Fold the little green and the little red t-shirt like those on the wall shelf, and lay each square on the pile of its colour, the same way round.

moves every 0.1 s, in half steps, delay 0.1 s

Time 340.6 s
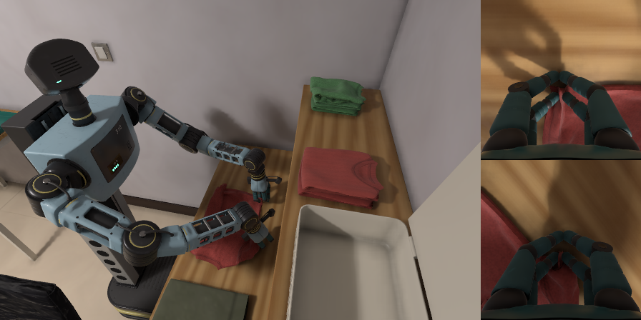C542 R511719386528594520558500419000t518497632i519510632m481508632r481491633e430647341 L515720434516599496475500403000t518504632i519490631m481490632r481509632e440670476

Ri500491498m500497498r500503498 Li500507499r500498499
Rm500497498r500503498 Li500508499
Rt500509496i500486493m500486493r500515493 Li500509499
R500502500t500518490i500474484m500473485r500528485 Lt500493497i500509496m500508497r500492497
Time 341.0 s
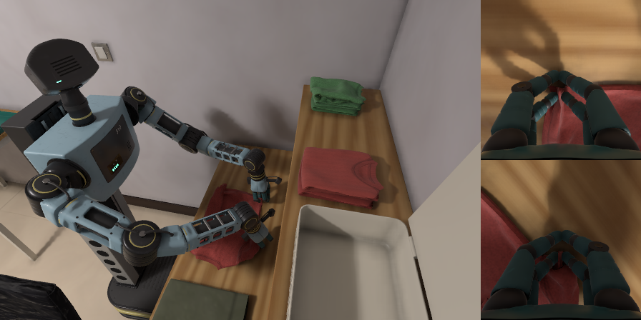C542 R511719386528594520559500419000t518496632i519508633m481508632r481491632e430647341 L515720434516599496475500403000t518504633i519491633m481489632r481508632e440670476

Rt500526483i500463472m500462473r500539473 Lt500485492i500521488m500520491r500479490
Rt500528481i500461469m500460469r500542469 Lt500476485i500533477m500532481r500467479
Rr500542468 Lt500471480i500540468m500539472r500461470
hold
Lr500461470
Lt501473481
hold
hold
Lt500473481
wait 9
R497496501 L497500501499500497500
R495490502499500497500 L496496500498500495500
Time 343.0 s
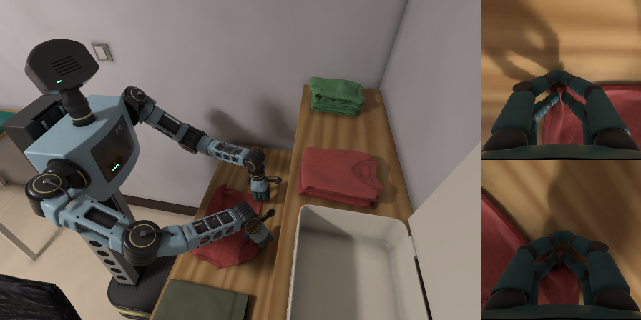C542 R511719386528594520559500419000t518497631i519506632m481507632r481491632e430647341 L514720434516599496475500403000t518502631i519493633m481490631r481507632e440670476

R490480502498500495500 L495490502498498490500
R486470503499500493500 L492484503497498488500
R483462504498500490500 L489480504496500485500
R481456505498500488500 L488476503495500482500
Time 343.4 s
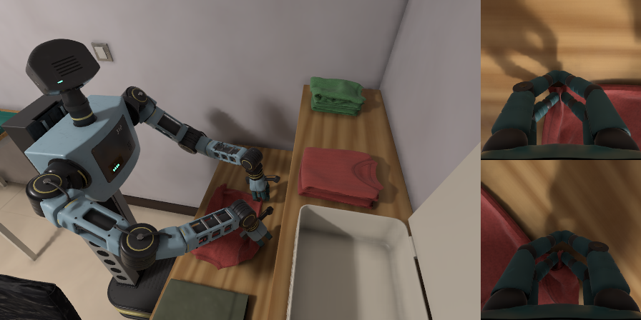C542 R510715386531593519558497419000t518497631i519506632m481507632r481491632e429645337 L514718434523597494476500403000t518502631i519493633m481490631r481507632e437673479

R478458506498500488500 L485478504495500481500e480520531
R476462505498500490500 L485478504495500481500e479518532
R475466507498500490500 L485482504495500481500
R473468508498500490500 L483482504495500481500
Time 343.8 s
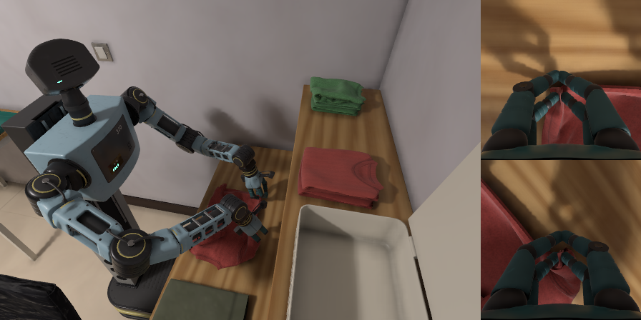C542 R506708387537591518558492419000t518497631i519506632m481507632r481491632e426643331 L512714434534594492476500403000t518502631i519493633m481490631r481507632e433677484

R470470509498500490500 L481484505495500481500
R466470509496500489500 L479482504494500478500
R463472510496500489500 L476484505492500477500
R461474509498500490500 L475486507493500475500
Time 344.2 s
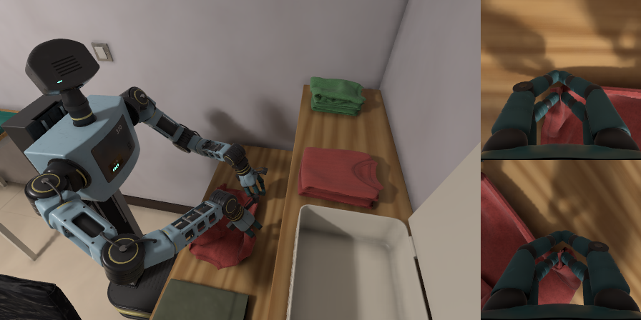C542 R501703388543589516557487419000t518497631i519506632m481507632r481491632e424641326 L509711435545589489476500403000t518502631i519493633m481490631r481507632e427681490

R458480510498500490500 L475490507493500475500
R458486510500500491500 L475492507495500476500
R457492510499500493500 L475496507495500476500
R456498511498500495500 L475498507495500476500
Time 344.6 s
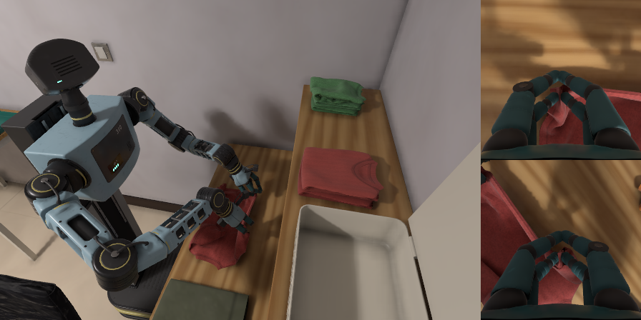C542 R495701390548586515556483419000t518497631i519506632m481507632r481491632e421640322 L505710436557581486476500403000t518502631i519493633m481490631r481507632e420684495

R453502512498500495500 L473500508493500475500
R451506513 L473500508493500475500
R451506513498500495500 L473502508493500475500
R451508512 L473502506493500475500
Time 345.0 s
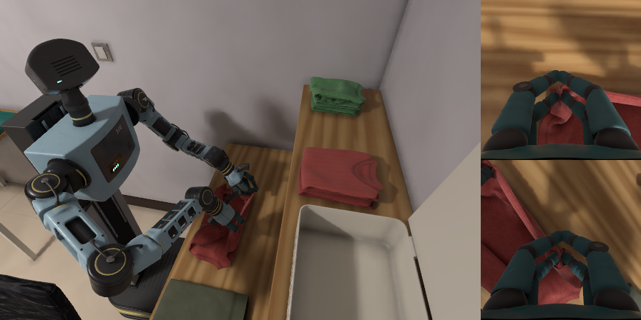C542 R487701392551585514556481419000t518497631i519506632m481507632r481491632e419641320 L501710437568571483476500403000t518502631i519493633m481490631r481507632e412686501

R453510512 L475504507494500478500e459504528
R456512511499498497500 L476506505494500478500e463504525
R456516511e493506495 L477508508495500481500
R458520510499500497500 L476510505495500481500
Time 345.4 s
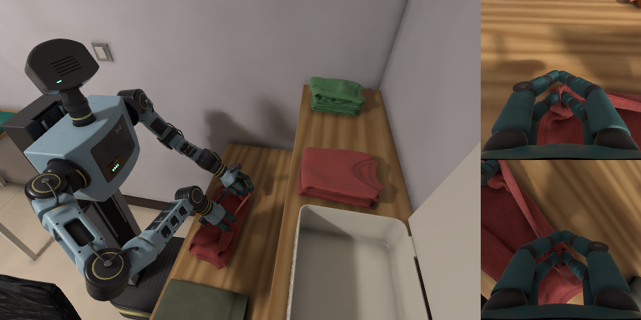C542 R480703393552584514556479420000t518497631i519506632m481507632r481491632e417643319 L498710438576562481476500403000t518502631i519493633m481490631r481507632e405687505

R458528510 L478512506495500481500
R458534510 L478514506495500481500
R460536511 L480514506495500482500
R466536509501500498500 L481514505496500485500
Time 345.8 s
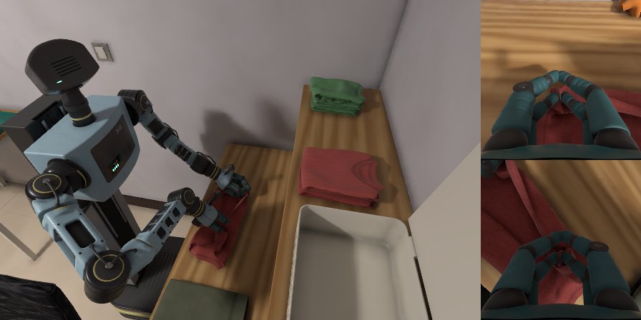C542 R473709395553584514555478419000t518497631i519506632m481507632r481491632e416646319 L494712439583552479476500403000t518502631i519493633m481490631r481507632e398688507

R473530508 L483512504497500488500
R481522505 L488510502498500490500
R488512503
hold
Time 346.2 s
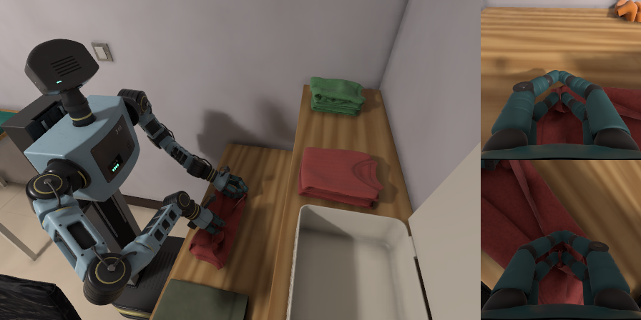C542 R469713396553583514555478419000t518497631i519506632m481507632r481491632e415648319 L492714439585547478475500403000t518502631i519493633m481490631r481507632e393688507

hold
R498500499 L497500501
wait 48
R500498500
R505498498
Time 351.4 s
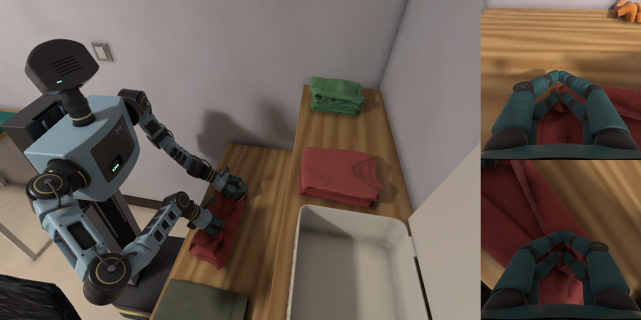C542 R469713396553583514555478419000t518497631i519506632m481507632r481492632e415648319 L492714439586547478475500403000t518502631i519493633m481490631r481507632e393688507

R510498498
R515496496
R517496496
R518496495
